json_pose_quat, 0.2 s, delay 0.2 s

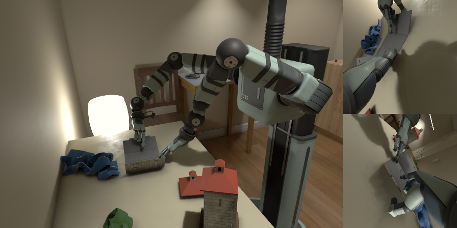R 567 -196 17, 22 24 -95, 4 97 25, 41, tips 13 11 90, 18 92 103, 5 37 62, -8 34 56. L 444 -31 3, -12 4 -99, -94 31 13, 25, tips 47 -87 62, 22 -121 81, 4 -129 86, -15 -120 84. Base. Camera 721 756 568, -29 -87 -40, -94 33 -5
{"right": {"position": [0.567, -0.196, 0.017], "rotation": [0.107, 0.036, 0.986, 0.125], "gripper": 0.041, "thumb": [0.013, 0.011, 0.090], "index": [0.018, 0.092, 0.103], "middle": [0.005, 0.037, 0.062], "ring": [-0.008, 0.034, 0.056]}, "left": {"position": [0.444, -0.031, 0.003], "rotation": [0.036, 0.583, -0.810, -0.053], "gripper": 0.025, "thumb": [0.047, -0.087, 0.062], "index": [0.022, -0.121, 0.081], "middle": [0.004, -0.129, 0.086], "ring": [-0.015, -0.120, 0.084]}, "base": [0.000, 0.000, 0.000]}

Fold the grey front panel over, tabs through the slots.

{"right": {"position": [0.571, -0.165, 0.033], "rotation": [0.108, 0.035, 0.986, 0.122], "index": [0.018, 0.094, 0.102], "middle": [0.005, 0.037, 0.063]}, "left": {"position": [0.441, -0.029, -0.003], "rotation": [0.048, 0.583, -0.808, -0.070], "gripper": 0.010, "index": [0.023, -0.121, 0.081], "middle": [0.003, -0.118, 0.097], "ring": [-0.014, -0.122, 0.081]}}
